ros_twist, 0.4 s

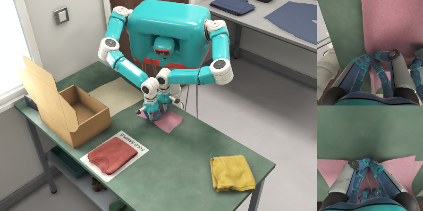R 455 46 15, 1 -1 -100, -93 -36 -1, 4, tips 0 -8 124, 1 0 126, 0 9 123, -15 0 123. L 357 87 14, -1 0 -100, 93 36 -1, 8, tips 0 15 121, 3 0 124, 0 -6 124, -14 0 121. Base. Camera 1713 574 1257, -71 -27 -64, -34 94 -3

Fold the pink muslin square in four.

right_twist: {linear: {x: 0.001, y: 0.001, z: 0.002}, angular: {x: 0.00, y: 0.00, z: 0.00}}
right_gripper: {position: 0.000}
right_thumb: {thumb_x: 0.000, thumb_y: 0.046, thumb_z: -0.048}
right_index: {index_x: -0.052, index_y: 0.000, index_z: -0.082}
right_middle: {middle_x: 0.000, middle_y: -0.053, middle_z: -0.073}
right_ring: {ring_x: 0.055, ring_y: 0.000, ring_z: -0.063}
left_twist: {linear: {x: 0.000, y: 0.000, z: 0.000}, angular: {x: 0.00, y: 0.00, z: 0.00}}
left_gripper: {position: 0.000}
left_thumb: {thumb_x: 0.000, thumb_y: -0.035, thumb_z: -0.030}
left_index: {index_x: -0.038, index_y: 0.000, index_z: -0.064}
left_middle: {middle_x: 0.000, middle_y: 0.038, middle_z: -0.064}
left_ring: {ring_x: 0.040, ring_y: 0.000, ring_z: -0.043}
cmd_vel: {linear: {x: 0.000, y: 0.000}, angular: {z: 0.000}}
